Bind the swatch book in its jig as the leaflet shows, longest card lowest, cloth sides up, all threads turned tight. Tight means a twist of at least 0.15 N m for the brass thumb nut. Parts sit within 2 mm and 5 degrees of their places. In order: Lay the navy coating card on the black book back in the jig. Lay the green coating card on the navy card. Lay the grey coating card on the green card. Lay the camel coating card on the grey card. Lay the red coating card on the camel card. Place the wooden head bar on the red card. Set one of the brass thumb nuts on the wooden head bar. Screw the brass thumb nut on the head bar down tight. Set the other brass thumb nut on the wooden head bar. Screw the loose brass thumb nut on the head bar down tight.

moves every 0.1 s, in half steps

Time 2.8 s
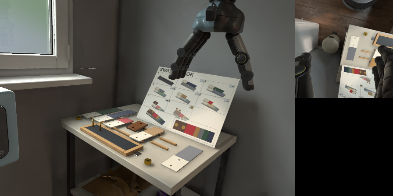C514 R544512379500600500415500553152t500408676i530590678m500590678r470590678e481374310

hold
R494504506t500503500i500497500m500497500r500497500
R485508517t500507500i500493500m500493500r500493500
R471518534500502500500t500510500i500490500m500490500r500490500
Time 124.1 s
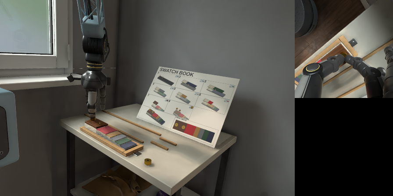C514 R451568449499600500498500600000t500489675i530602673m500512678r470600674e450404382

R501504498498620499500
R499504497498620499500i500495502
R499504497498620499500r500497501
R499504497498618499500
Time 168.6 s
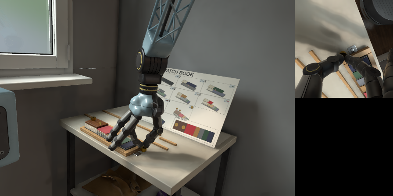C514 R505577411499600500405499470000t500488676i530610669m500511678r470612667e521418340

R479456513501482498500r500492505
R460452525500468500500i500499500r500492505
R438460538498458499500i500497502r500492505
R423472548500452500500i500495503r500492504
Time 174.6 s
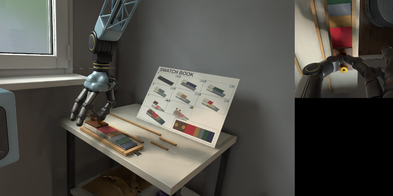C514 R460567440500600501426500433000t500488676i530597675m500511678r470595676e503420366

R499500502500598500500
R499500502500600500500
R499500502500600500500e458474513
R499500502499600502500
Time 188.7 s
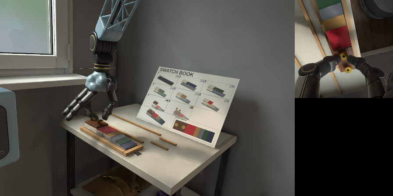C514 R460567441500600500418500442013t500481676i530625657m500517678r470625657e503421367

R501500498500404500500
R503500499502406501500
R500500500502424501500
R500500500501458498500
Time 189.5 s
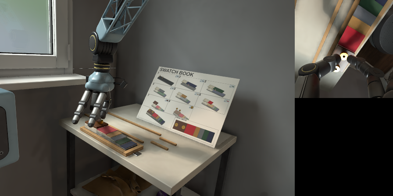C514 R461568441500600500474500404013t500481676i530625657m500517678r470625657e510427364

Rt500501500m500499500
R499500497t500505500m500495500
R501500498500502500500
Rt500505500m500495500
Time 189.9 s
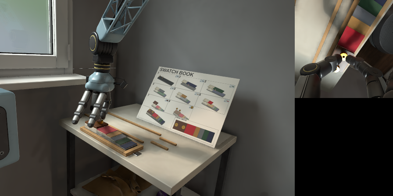C514 R461568440500600500473500404006t500484676i530625657m500514678r470625657e510427364

Rt500505500m500495500
R500500500500506500500t500505500m500499500e503504499
R500500500500538500500t500505500m500500499e492492502
R500502500500572500500t500502499i500499501m500494498
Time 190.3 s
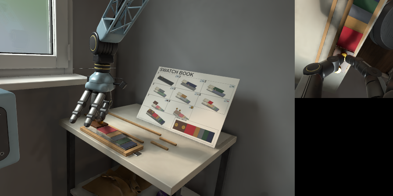C514 R461568441500600500457500410001t500489676i530625657m500513678r470625657e510427364

R497500501500590500500t500508496i500496504m500483493r500497503
R497500501500596500500t500515491i500493506m500470485r500493506e466470510
R499500502500596500500t500520489i500492506m500465480r500491508
R501500503500596500500i500490508r500492507
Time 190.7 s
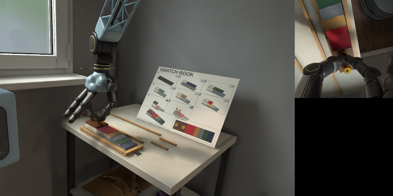C514 R460568440500600500415500448000t500489675i530617664m500511678r470619662e503421366

R499500502500596500500i500493505r500492506
R500500500500598500500i500496503r500492506
R500500500500600500500r500494504e458472513
R500500500500600500500r500494504
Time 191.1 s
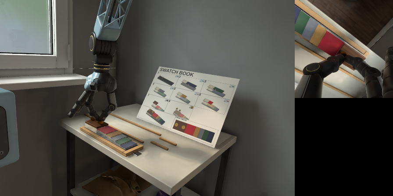C514 R460568441500600500402500522000t500489675i530608670m500511678r470609669e493414369

R500500500500600500500i500500499r500497502
R500500500500602500500i500499500r500496502
R500500500500606500500
R501500498499608502500i500494503
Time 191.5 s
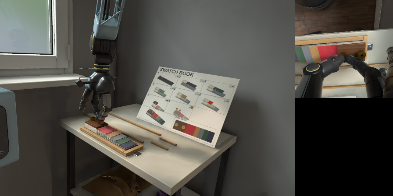C514 R460568441500600501442499581000t500489675i530607670m500511678r470605672e483409372

R501500498500608500500i500493504r500496502
R501500498498610499500i500493504r500495503e446482513
R501500498498612499500i500494503r500495503
R500500500500616500500
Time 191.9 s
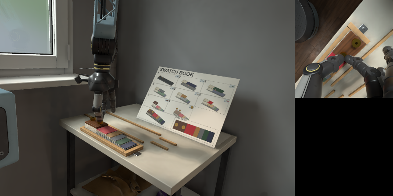C514 R461568441500600500505500600000t500489675i530600674m500511678r470601674e473405374

R501502498500618500500
R501502498500620500500i500497501
R501502498498620499500
R498502499498620499500
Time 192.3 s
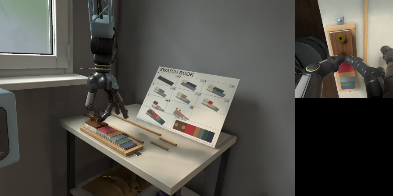C514 R461568441500600500584500555000t500489675i530596676m500511678r470599675e460402377

R498502499498622499500e441494514
R498502499500624500500
R498502499500626500500
R497502498498626499500
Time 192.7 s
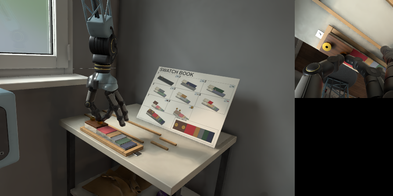C514 R461568440500600501596500471000t500489675i530595676m500511678r470599675e448401380

R497502498498624499500
R497502498500624500500
R498502499500622500500e442508512
R498502499500620500500
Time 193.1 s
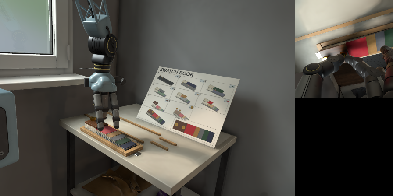C514 R461568440500600501550501413000t500489675i530595676m500511678r470599675e435402382

R497502501498618499500
R497502501498598499500
R497502501500554500500
hold
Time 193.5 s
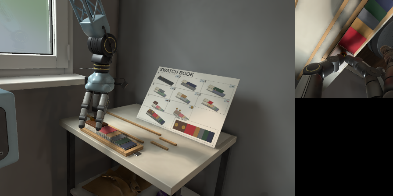C514 R460568440500600500486500401000t500489675i530595676m500511678r470599675e425404384

R500502500500500500500
hold
hold
R500500500i500499500
R500500500500490500500t500515492i500506497m500473485r500506496
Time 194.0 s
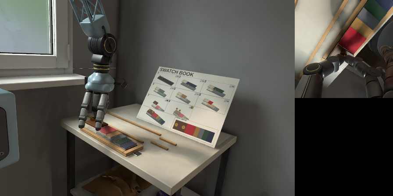C514 R460568440500600500486500401000t500489675i530595676m500511678r470599675e424404384

R500500500500452500500t500503497i500519489m500490494r500517489
R500500500500410500500t500493500i500522487m500504499r500519488
R500498500499384502500t500491501m500506500r500516489e568486486
R502498501501378503500t500490501i500513490m500507501r500512490
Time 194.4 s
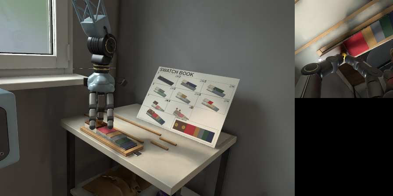C514 R460568440500600500536500407004t500486675i530615665m500513677r470617664e432402383

R502498501502378501500t500495501i500510492r500508493
R502500501502376501500m500502501
R499498502500376500500
R502500501500376500500
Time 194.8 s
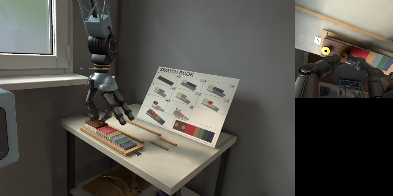C514 R460568441500600500594500467014t500480676i530624657m500518678r470624657e445401380

R502500501500376500500m500499500
R500500500499374502500e574504485
R500500500499376502500
R502500501501380503500
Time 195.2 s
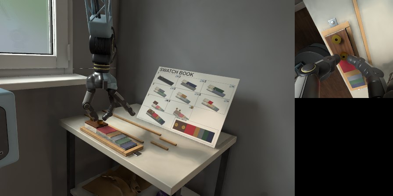C514 R461568441500600500586500552013t500480676i530625657m500517678r470625657e457402378

R500500500502382501500
R500500500500382500500
R498500499500382500500
R500500500499384502500e567518484
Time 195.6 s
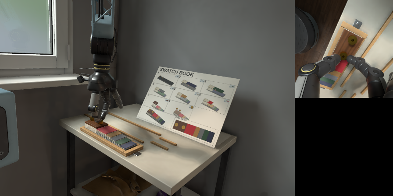C514 R460568441500600500519500598013t500480676i530625657m500517678r470625657e469404375

R500500500499386502500
R500500500502390501500
R498500499502392501500
R498500499500394500500e560526484
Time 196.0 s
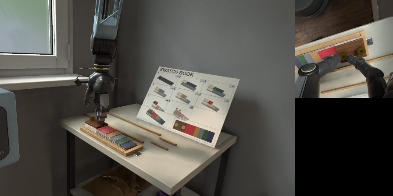C514 R460568441500600501444499583013t500480676i530625657m500517678r470625657e481408372

R503500499500396500500
R502500501500398500500
R500500500500398500500
R498500499500400500500
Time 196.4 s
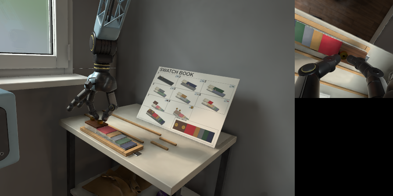C514 R460568441500600500403500525013t500480676i530625657m500517678r470625657e492413369

R501500498500400500500
R501500498500400500500e550534485
R501500498500400500500
R501502498502402501500
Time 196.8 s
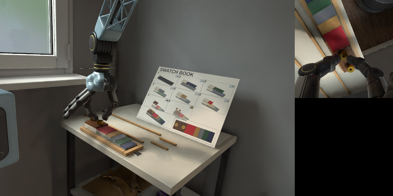C514 R460568440500600500410500457013t500480676i530625657m500517678r470625657e502420367

R500500500502404501500
R500500500500406500500e538534490
R502500501500408500500
R502500501500424500500
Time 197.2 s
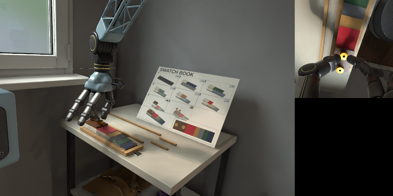C514 R461568441500600500456500410013t500480676i530625657m500517678r470625657e509426364

R501500498500458500500
hold
hold
R500500500
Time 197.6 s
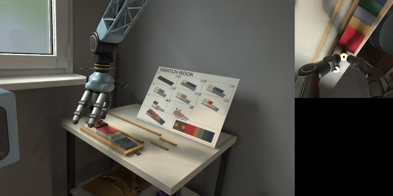C514 R461568440500600500473500404013t500480676i530625657m500517678r470625657e511428364

Rt500501500m500498500
Rt500505500m500495500
R498500499m500495500
Rt500505500m500494500
Rt500505500m500499500
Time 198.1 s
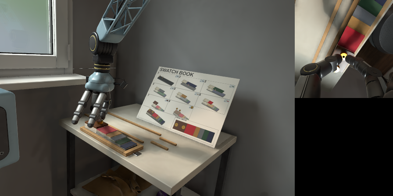C514 R461568440500600500473500404005t500485676i530625657m500513679r470625657e511428364

R500500500500502500500t500505500
R502502501500506500500t500505500
R500500500500534500500t500501499m500495498
R500500500500568500500t500506496i500496504m500484493r500496504e480480507
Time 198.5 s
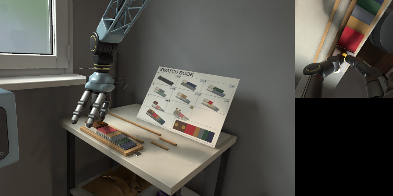C514 R461568440500600500465500406000t500489676i530625657m500513679r470625657e510427364

R497500501500590500500t500514492i500493506m500472486r500493506
R499502502500596500500t500520489m500464479r500493506
R501500503500596500500i500492506r500492506e463468511
R499500502500596500500i500492506r500492506
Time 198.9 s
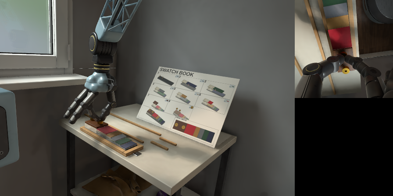C514 R460568440500600500416500446000t500489675i530618663m500511678r470618663e503421366

R501500503500596500500i500492506r500492506
R499500502500598500500i500492505r500492505e458472513
R500500500500598500500i500492505r500492505
R500500500500600500500i500492505r500492505
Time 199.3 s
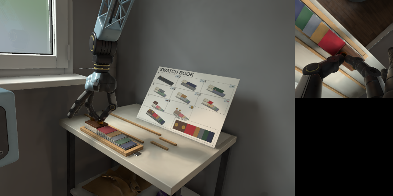C514 R460568441500600500401500511000t500489675i530608670m500511678r470608670e495415369

R500500500500602500500i500492505r500492505
R500500500500604500500i500492504r500493504
R500502500500604500500e453478514
R500502500500606500500
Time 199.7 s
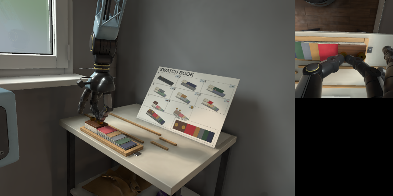C514 R460568441500600501433499574000t500489675i530598675m500511678r470600675e484409372

R501502498499608502500i500496501r500498501
R501502498499610502500
R501502498498612499500
R501502498498616499500
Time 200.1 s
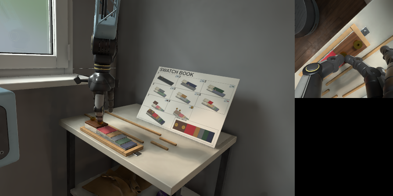C514 R460568441500600500503500600000t500489675i530594676m500511678r470598675e473405374

R501502498498618499500
R499502497500618500500
R499502497500618500500e444490513
R499502497500620500500
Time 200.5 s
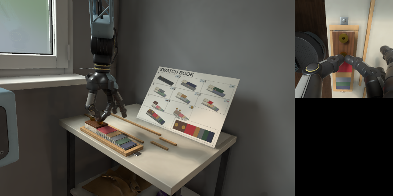C514 R461568441500600501576500565000t500489675i530594676m500511678r470598675e461402377

R499502497498624499500
R499502497498626499500
R498502496498626499500
R498502496500626500500e441502514
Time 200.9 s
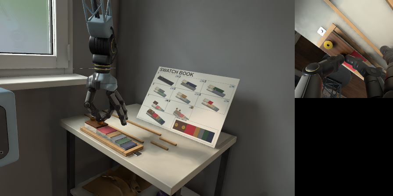C514 R461568441500600501599500484000t500489675i530594676m500511678r470598675e448401380

R497502498500624500500
R497502498497624501500
R497502498497622501500
R497502498498620499500
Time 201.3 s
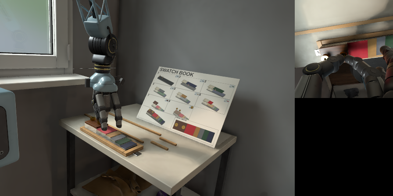C514 R461568440500600500551500414000t500489675i530594676m500511678r470598675e436402382

R497502498500618500500
R497502498500602500500
R498502499500560500500
Re492504502
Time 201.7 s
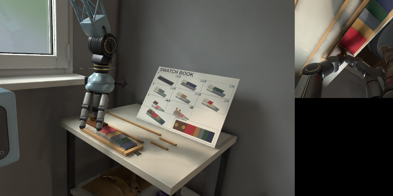C514 R460568440500600501486501401000t500489675i530594676m500511678r470598675e425404384

hold
hold
hold
R498500499499490502500t500516492i500506498m500471484r500504497
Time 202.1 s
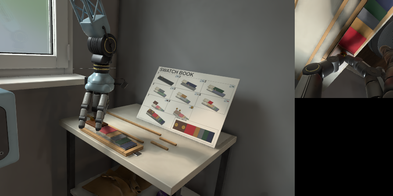C514 R460568440500600501486501401000t500489675i530594676m500511678r470598675e426404384

R500500500499452502500t500504497i500518491m500488493r500514492
R500500500500410500500t500494500i500524486m500503499r500520487
R500500500500384500500t500492501i500520487m500506500
R500498500500380500500t500491502i500514489m500507501r500513490
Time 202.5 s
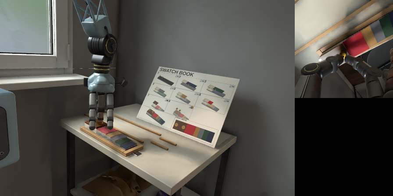C514 R460568440500600500535500406003t500486675i530616664m500512677r470615665e433402383

R501498503500378500500t500494501i500509493r500510492e568492486
R502498501500376500500t500497501m500502501
R502500501502376501500
R500500500502376501500
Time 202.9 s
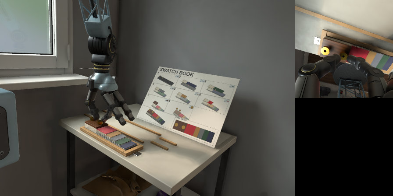C514 R461568440500600500594500466014t500480676i530624657m500517679r470625657e445401380

R500500500500376500500t500501500
R502500501500376500500
R500500500499378502500
R500500500499380502500e572510484
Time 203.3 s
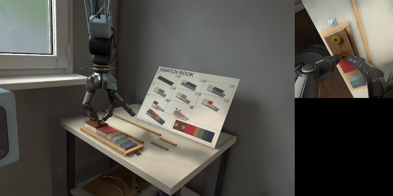C514 R460568441501600501591499540013t500481676i530625657m500517679r470625657e457402378

R500498500500382500500
R499500502502382501500
R500500500499384502500
R500500500499386502500
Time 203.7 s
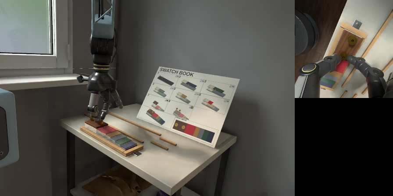C514 R460568441500600500522500598013t500481676i530625657m500517679r470625657e470404375

R500500500500388500500
R500500500502390501500e562520485
R500500500500392500500
R502500501500396500500
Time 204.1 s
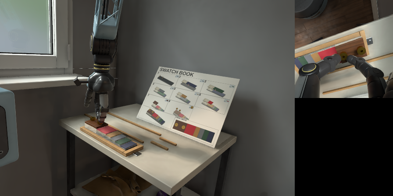C514 R460568441500600500447500585013t500481676i530625657m500517679r470625657e482408372

R498500499500396500500e556528484
R499500497500396500500
R501500498500396500500
R500500500500398500500
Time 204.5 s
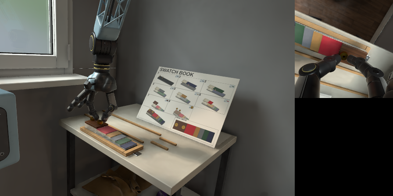C514 R460568441500600500404500528013t500481676i530625657m500517679r470625657e492413369

R500500500500400500500
R501502498500402500500e552534486
R501500498500402500500
R500502500500404500500
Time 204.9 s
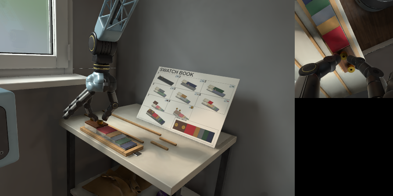C514 R460568440500600500409500459013t500481676i530625657m500517679r470625657e502420367

R500500500502404501500
R500500500502406501500
R503500499500408500500e538534487
R502500501500428500500
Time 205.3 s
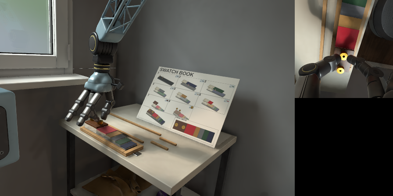C514 R461568440500600500453500412013t500481676i530625657m500517679r470625657e509426365

R500500500500462500500
hold
hold
hold
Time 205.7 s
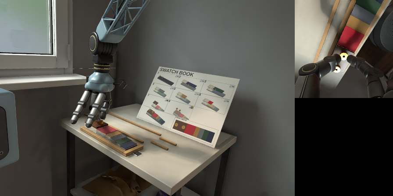C514 R460568440500600500469500405013t500481676i530625657m500517679r470625657e511428364

R500502500t500502500m500497500
R498502499t500505500m500494500
Rt500505500
R500500500500502500500t500505500m500494500
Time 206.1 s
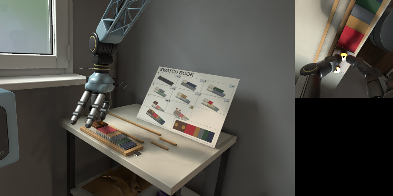C514 R460568440500600500468500405007t500484676i530625657m500514679r470625657e511428364

Rt500505500m500493499
R500500500500508500500t500505500
R500502500500536500500t500503499m500493497
R499502502500570500500t500509496i500496504m500482492r500497503
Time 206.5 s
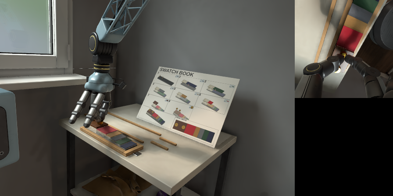C514 R460568440500600500459500409000t500489676i530625657m500511679r470625657e510427364

R499502502500590500500t500516491i500493506m500471484r500494505e468472511
R499502502500596500500t500522488i500493506m500463478r500491508
R501502503500598500500i500492506r500492506
R501502503500600500500i500492506r500492506e461470512
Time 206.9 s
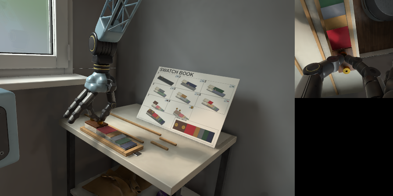C514 R460568440500600500413500451000t500489676i530617663m500511679r470617664e503421367

R501502503500600500500i500492506r500492506
R501502503500600500500i500492505r500492505
R501502503500600500500i500492505r500492505
R500502500498600499500i500493505r500494504e454474515
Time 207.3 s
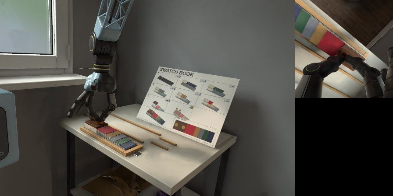C514 R460568441500600500402500518000t500489676i530607670m500511679r470607670e494414369

R500502500500602500500i500492505r500493504
R500502500500604500500i500495503
R501502498500604500500i500501499r500497501
R501502498498606499500i500501499r500497501e450478515
